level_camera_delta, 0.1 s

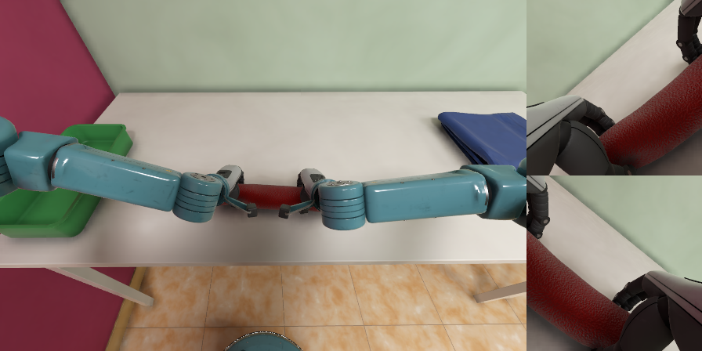R 103 464 313, -8 99 14, 7 -14 99, 55, tips 15 12 124, 21 82 126, 4 82 125. L -69 464 324, 9 99 13, -7 14 -99, 42, tips 16 -21 124, 21 -76 125, 4 -79 125. Base. Head 0 50. Camera 1292, 0 77 64, 100 0 0

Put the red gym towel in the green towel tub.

R500500500500500500499t500500501i500499500m500499500 L500500500500500500498t499500500i500501500m500503500 B500500500
